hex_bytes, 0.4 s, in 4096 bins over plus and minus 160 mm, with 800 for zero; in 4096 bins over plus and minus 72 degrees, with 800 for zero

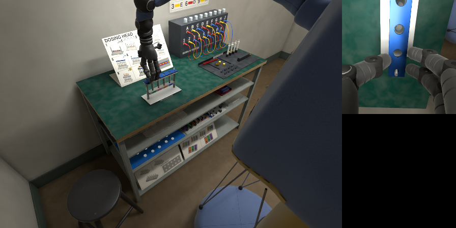R -112 517 843, 2 100 -1, 62 -2 -79, 25, tips 0 -24 176, 15 23 178, -15 23 178. Base. Camera 1474, 0 68 73, 100 1 0

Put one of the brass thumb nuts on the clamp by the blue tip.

804807709800800800D6B800800800800800800800800800800800800
